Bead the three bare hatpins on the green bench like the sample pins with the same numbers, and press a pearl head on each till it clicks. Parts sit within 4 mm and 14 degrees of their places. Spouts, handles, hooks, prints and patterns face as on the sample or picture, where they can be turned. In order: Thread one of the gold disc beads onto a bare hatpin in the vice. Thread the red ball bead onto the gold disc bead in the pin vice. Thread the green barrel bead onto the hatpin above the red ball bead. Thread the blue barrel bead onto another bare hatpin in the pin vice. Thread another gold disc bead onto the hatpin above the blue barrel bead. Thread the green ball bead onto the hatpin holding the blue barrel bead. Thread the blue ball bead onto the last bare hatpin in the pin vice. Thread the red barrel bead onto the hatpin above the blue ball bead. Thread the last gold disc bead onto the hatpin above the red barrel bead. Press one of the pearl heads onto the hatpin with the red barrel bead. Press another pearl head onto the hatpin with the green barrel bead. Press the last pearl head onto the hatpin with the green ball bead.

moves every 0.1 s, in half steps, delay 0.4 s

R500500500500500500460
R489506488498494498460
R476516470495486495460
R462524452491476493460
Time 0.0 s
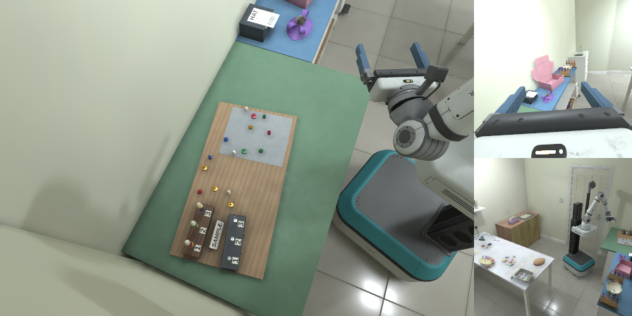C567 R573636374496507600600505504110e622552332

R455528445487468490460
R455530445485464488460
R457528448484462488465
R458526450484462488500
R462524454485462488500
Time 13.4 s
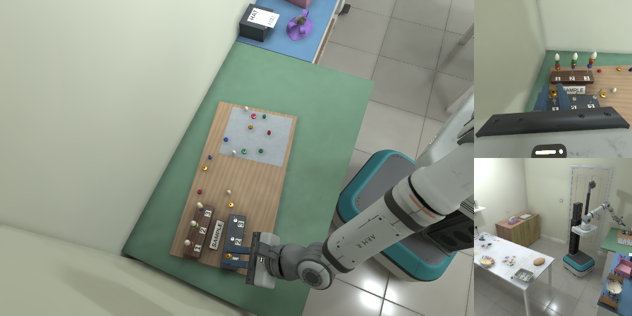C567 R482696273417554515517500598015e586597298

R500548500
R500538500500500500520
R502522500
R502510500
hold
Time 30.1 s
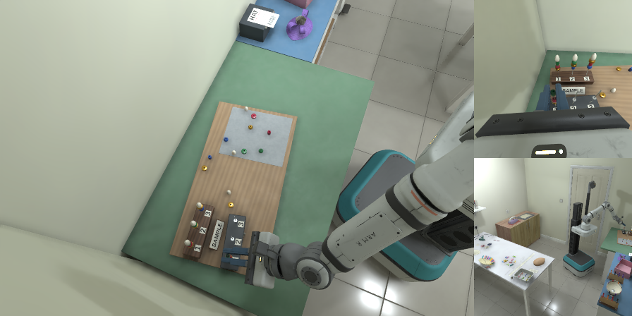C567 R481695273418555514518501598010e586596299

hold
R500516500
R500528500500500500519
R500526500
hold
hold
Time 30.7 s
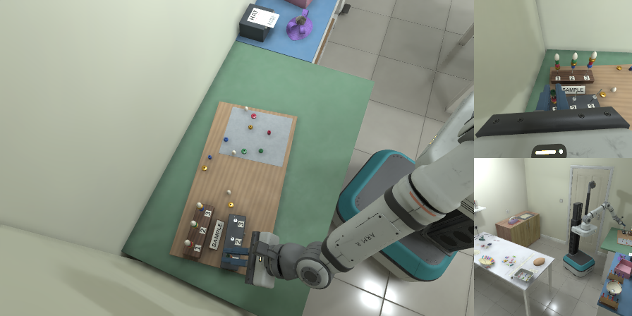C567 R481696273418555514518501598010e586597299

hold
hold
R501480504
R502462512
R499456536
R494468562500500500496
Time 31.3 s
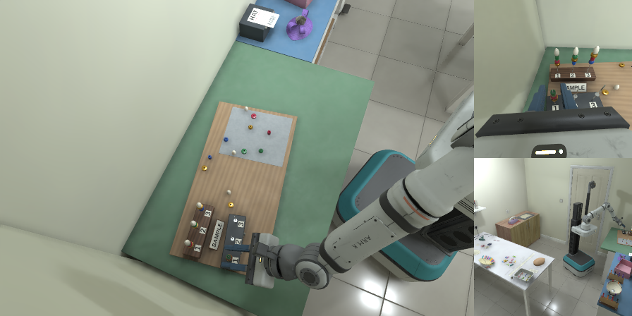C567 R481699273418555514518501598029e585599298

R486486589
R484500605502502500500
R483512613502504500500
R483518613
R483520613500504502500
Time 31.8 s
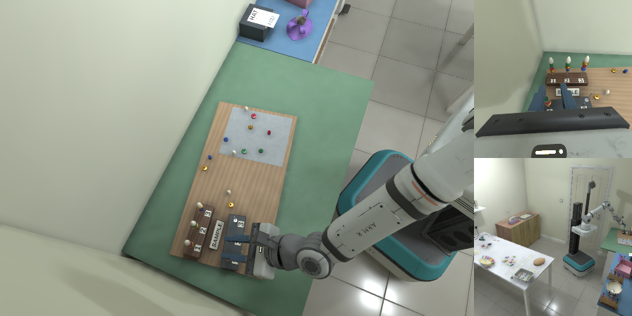C567 R481692281418555514518501598025e586592305

R483520613
R481524612
R481526612502502500500
R481528610502504502500
R480530606
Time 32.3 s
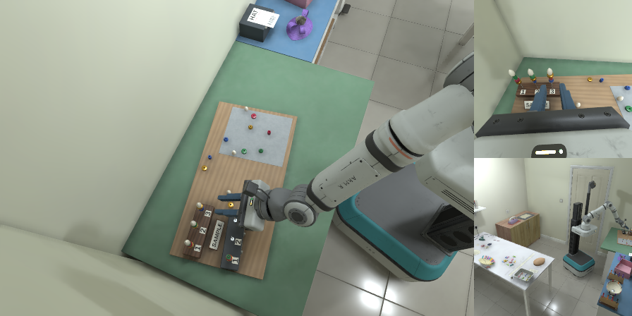C567 R477695309418555517520500598025e580591319

R481532598
R483534584500502500500
R486532561
R489528537
R492516517
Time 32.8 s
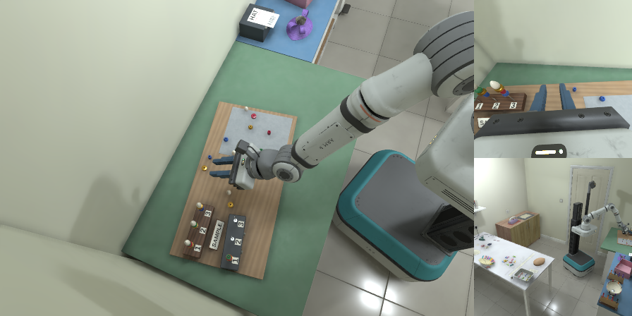C567 R472703336418554518522500598025e574596334

R497506506
hold
hold
R492512501
R486526502
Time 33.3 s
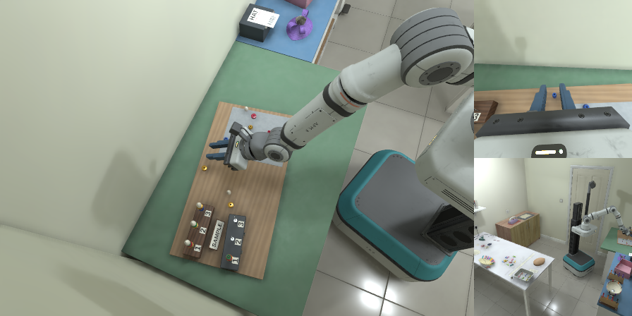C567 R469709348418554519523500597025e570601340

R483538504
R488538502
R494534501
R496528499500500500475
R500518500
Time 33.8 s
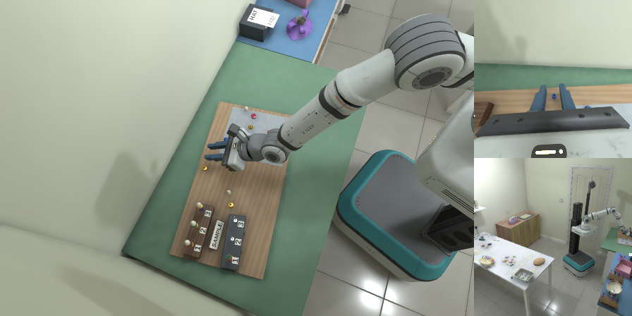C567 R466713348418554519523500597025e568605340

R500508500
hold
hold
hold
hold
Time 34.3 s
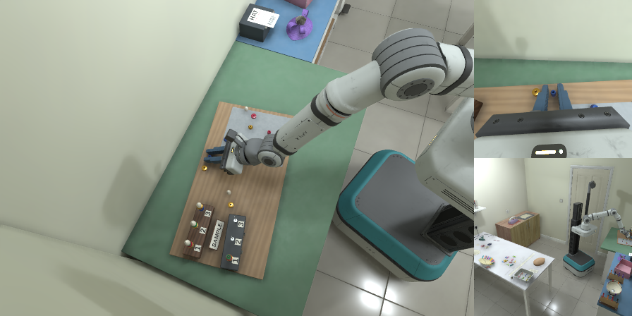C567 R465719349418554519523500597011e566611340

hold
R503478496
R503452490
R509428467
R516426444
R523434416500498500500
R527444403
R530454395500496500500
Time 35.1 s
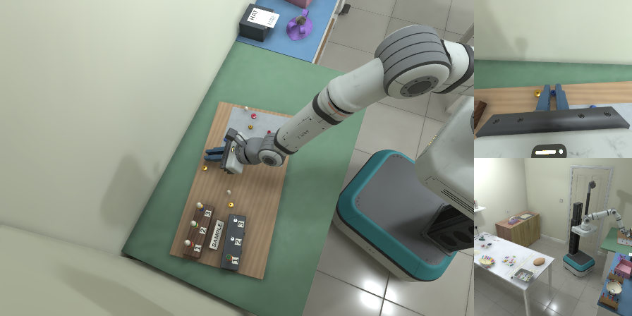C567 R466714347418554519523500597010e569604338

R529460391
R531464391500496500500
R531468389
R531470389500496500500
R531472389
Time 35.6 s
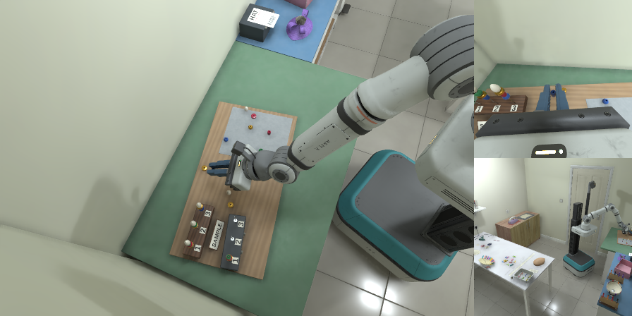C567 R472699325418554518521500598010e577593325

R528478397
R526486409500498500500
R519500432
R512508455
R505510478
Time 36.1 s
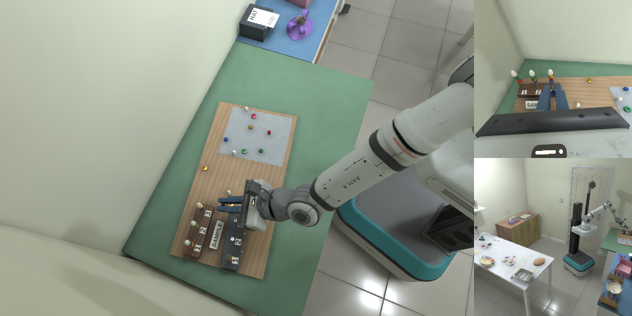C567 R480691298417554516519500598010e585589311

hold
hold
R500498500
hold
R500500500
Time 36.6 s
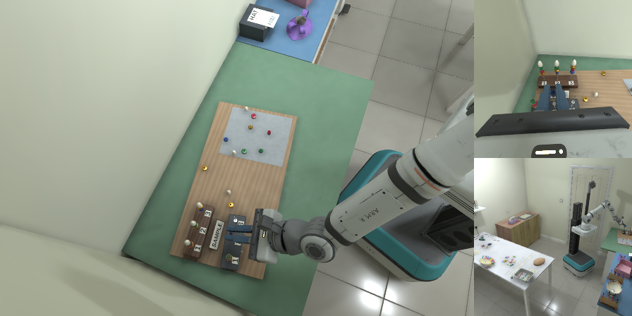C567 R483692285417554515518500598010e587590305

R500504500
R500510502
R500512500
R500512500
R500510500
R500508500
hold
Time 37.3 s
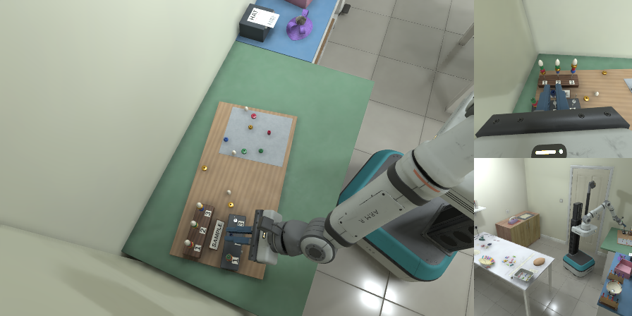C567 R483693285417554515518500598010e586591305

hold
hold
R500520500
R500538500
R500548500
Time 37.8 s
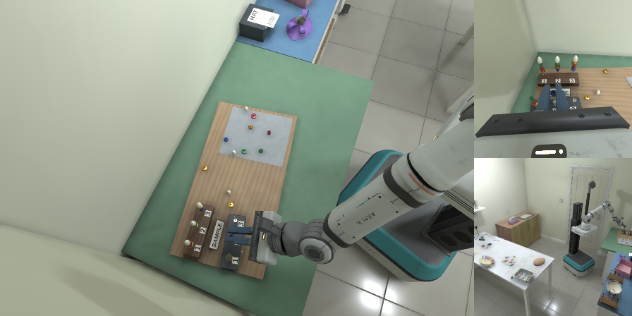C567 R483695285417554515518500598010e586592304

R500538500500500500519
R500524500
hold
hold
hold
hold
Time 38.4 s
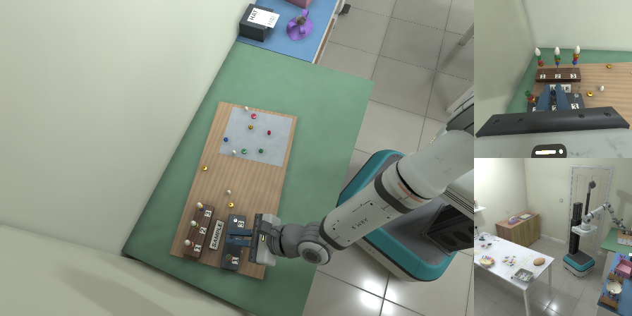C567 R483703285417554515518500598010e583598303

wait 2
R502476502
R503452504
R500434518
R493438537500500500506
R479454568
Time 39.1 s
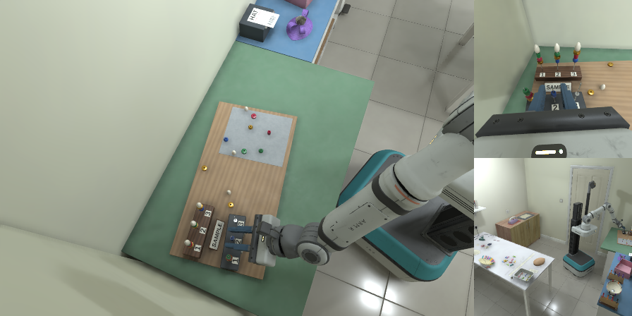C567 R483703285417554515518500598029e583598303

R470474591
R462496604
R459512606500502500500
R459524608
R461532606
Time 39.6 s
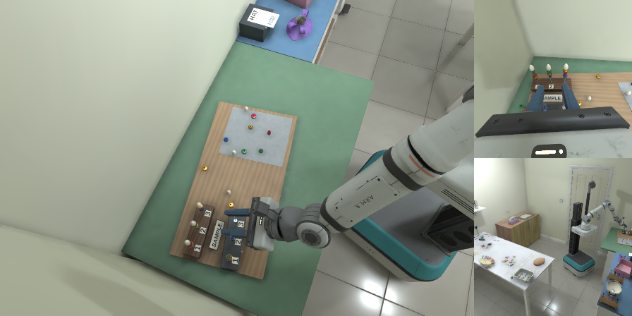C567 R480690297417554515518500598035e585588312

R464542604
R469548597
R474554585500502500500
R478554572
R483548550
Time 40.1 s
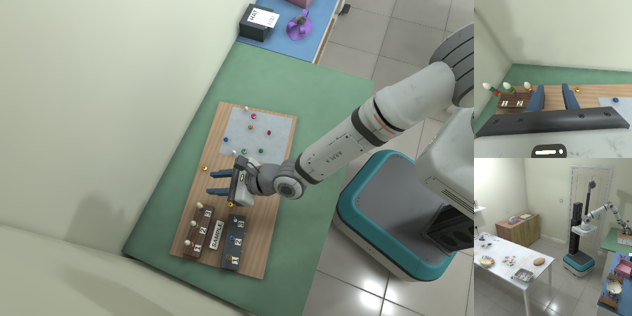C567 R470696323417554516519500598035e577592326

R488540529
R494522511
hold
hold
hold
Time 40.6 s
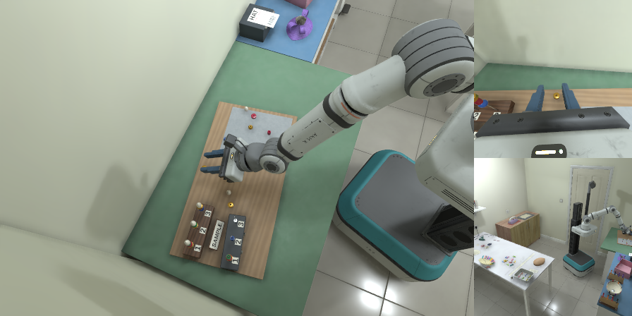C567 R465709339417554516519500598035e570603335

hold
R492512501
R486526502
R485538504
R490538503
R494534501
R496528499500500500465
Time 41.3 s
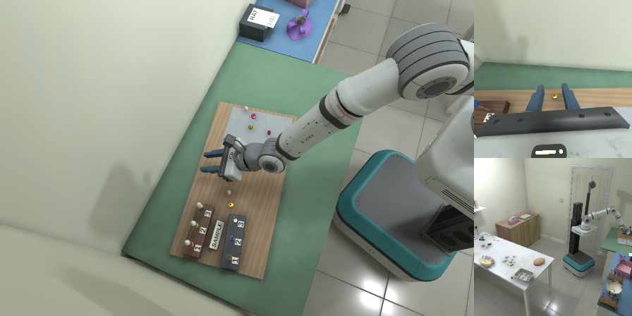C567 R464711339417554516519500598035e568606335

R500518500
R500506500
R500502500
hold
hold
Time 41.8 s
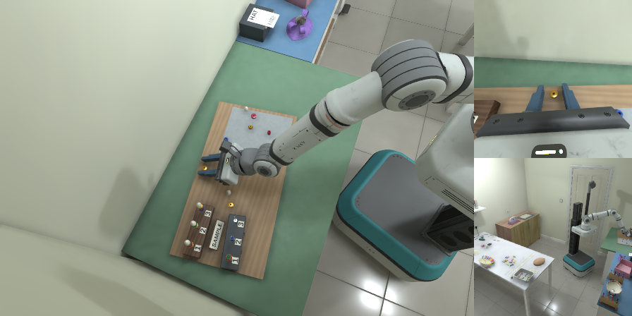C567 R462720340417554516520500598033e566613335

hold
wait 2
R502480498
R503456494
R509430475
R518426454
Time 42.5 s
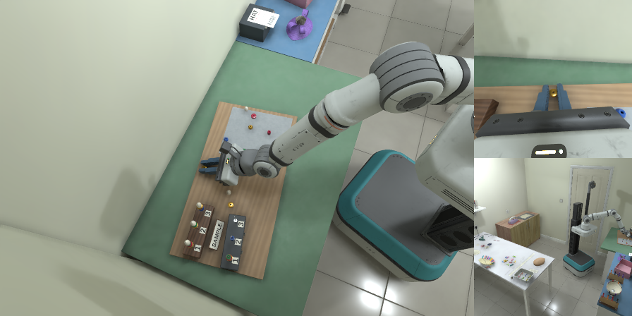C567 R462720340417554516519500598015e566614335

R528432429
R533442418
R537452408500498500500
R537458404
R539464402
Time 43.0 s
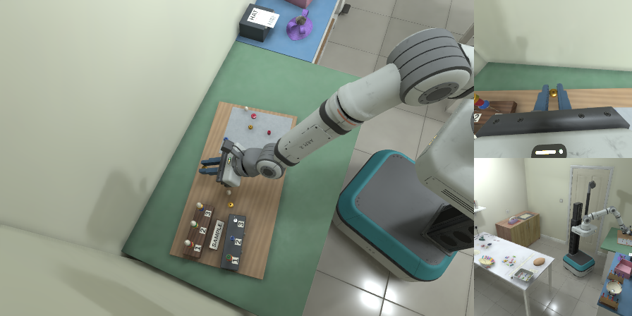C567 R465706332417554516519500598015e571601331

R540466400
R540470400
R537472402500498500500
R536480410
R531486421
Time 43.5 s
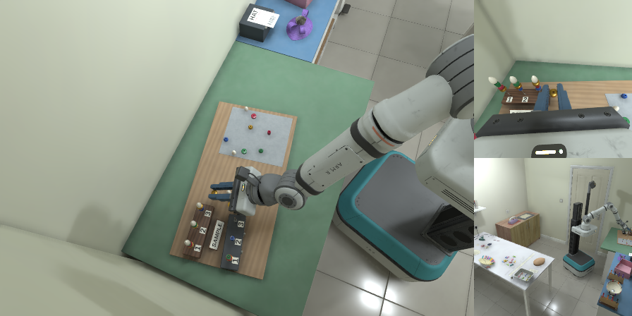C567 R474695308417554516519500598015e580592318

R522498440
R514508459
R509510481
hold
hold
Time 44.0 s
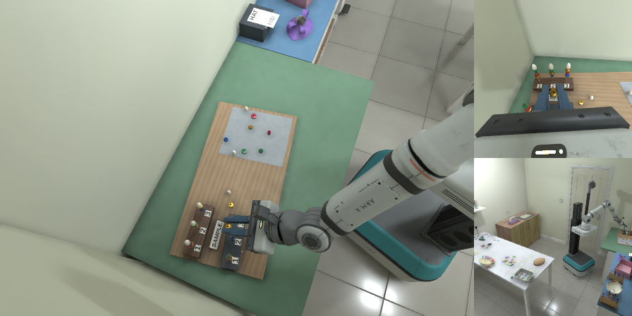C567 R483691287417554515518500598015e587589306

hold
hold
R500502502
R500506502
R498510502
R498512502
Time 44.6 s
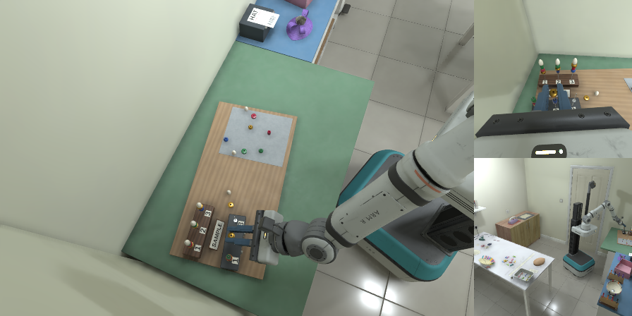C567 R484692284417554515518500598015e587590305

R500512502
R502512500
R502508500
R500506500500500500500
hold
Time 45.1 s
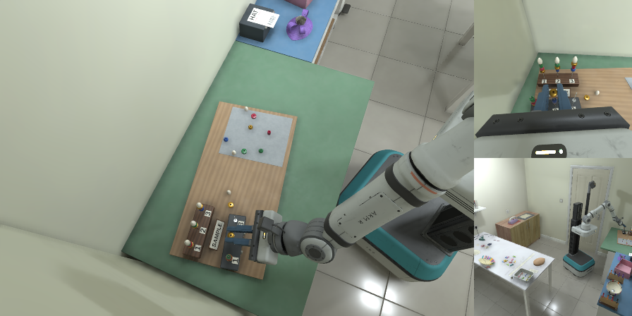C567 R483695285417554515518500598015e586592304

hold
R500520500
R500536500500500500520
R500534500
hold
R500500500
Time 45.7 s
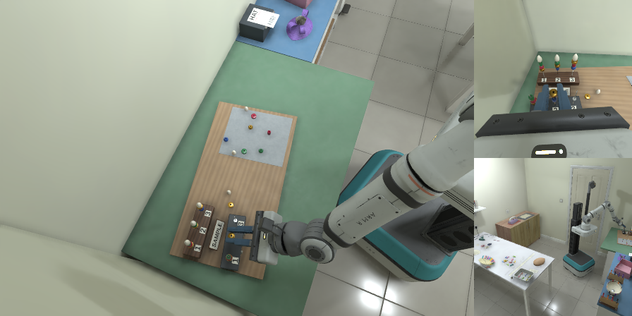C567 R484696285417554515518500598015e585593304

hold
hold
hold
hold
R522498501
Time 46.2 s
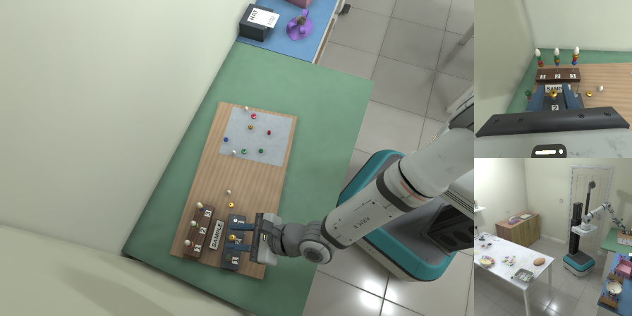C567 R484701285417554515518500598035e584596303

R546496506
R560496530
R558498562500502500497
R550502594500504500500
R542504607500504498500
R535506614500506498500
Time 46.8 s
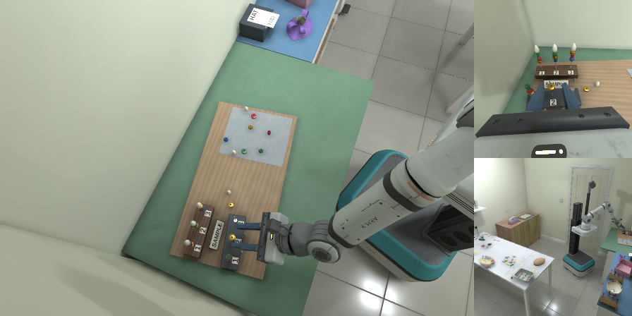C567 R491700287417553515517500598035e586592303

R531506617500506498500
R528508619500506498500
R526508619500506498500
R524510618500506498500
R523514616500506498500
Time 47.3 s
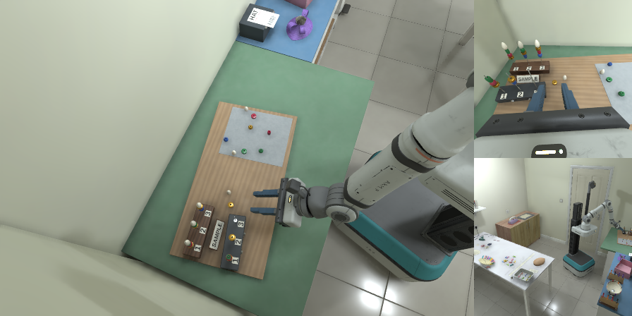C567 R501702312418554518521500598032e586585316

R518518607
R513520595500504500500
R509524570
R502524545
R499518520
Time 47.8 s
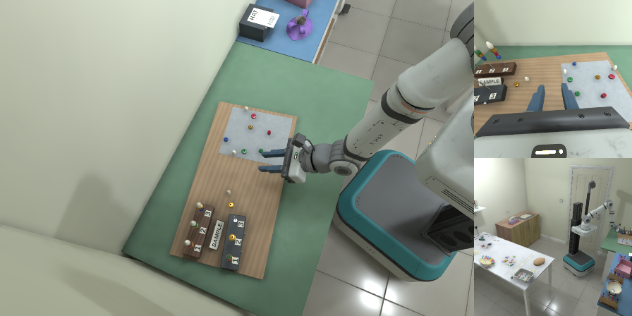C567 R507705341419556521525500597032e582583333

hold
R500500502
hold
hold
hold
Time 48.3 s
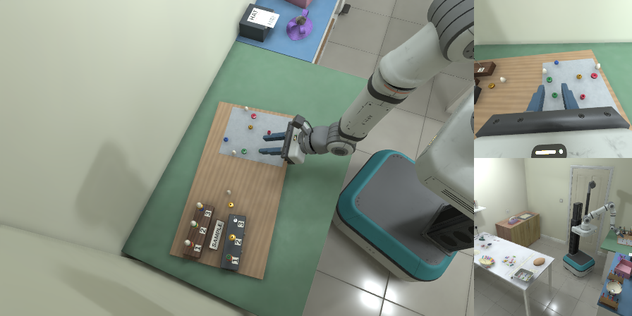C567 R508709352420556522526500597032e579586340

R494512501
R485526504
R483538504
R488538502
R494532501
R498526502500500500467
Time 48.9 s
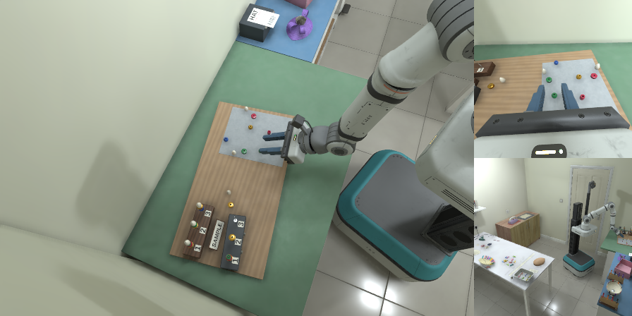C567 R507711352420555522526500597032e577588340

R500518500
hold
hold
R500500500
hold
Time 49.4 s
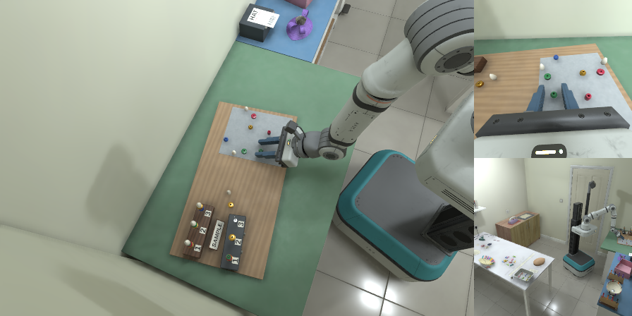C567 R505719353420556522526500596032e573595340

hold
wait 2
R498478498
R497454492
R492434471
R485432448500498500500
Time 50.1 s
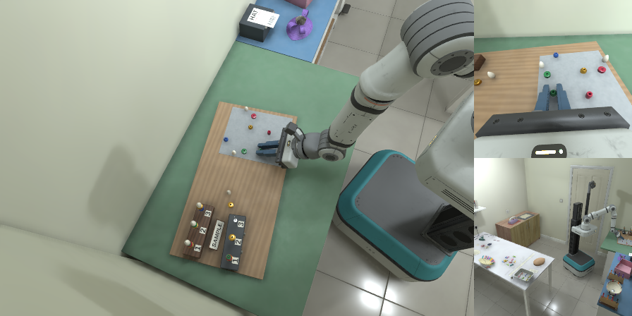C567 R505719353420555522526500596013e573596340

R476438424
R470446409500496500500
R469456399500496500500
R468462397500494500500
R468468395500494500500
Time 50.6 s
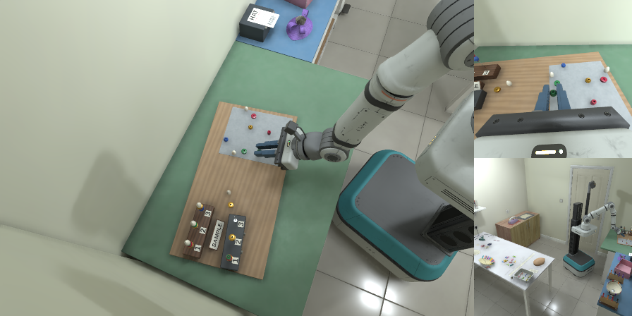C567 R502706343420555521526500597013e580585335

R466470394500494500500
R466472394498494500500
R468474397
R471478401500496502500
R472482407500496502500
